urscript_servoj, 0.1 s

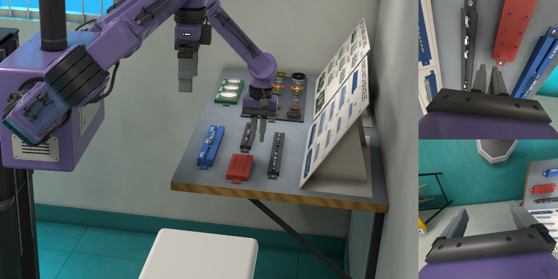R joints 138 46 83 103 76 140 -172, 387 -173 391, 0 0 -100, 0 100 0, 94. L joints 136 2 -4 92 15 -52 94, 544 285 71, -1 1 -100, -100 8 1, 14. Torso joints 714. Base. Camera 530 -1562 868, -6 91 -40, 100 8 3
servoj([2.4109, 0.8069, 1.4547, 1.7989, 1.3181, 2.4518, -3.0102]) # right
rq_move(0) # right
servoj([2.3764, 0.0401, -0.0704, 1.6005, 0.2596, -0.9116, 1.6436]) # left
rq_move(216) # left
set_torso([0.714])
set_base([0.000, 0.000, 0.0000])

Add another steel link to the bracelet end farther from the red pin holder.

servoj([2.2618, -0.0103, -0.0327, 1.4002, 0.3074, -1.0086, 1.7265]) # left
set_base([0.000, 0.000, -0.0004])
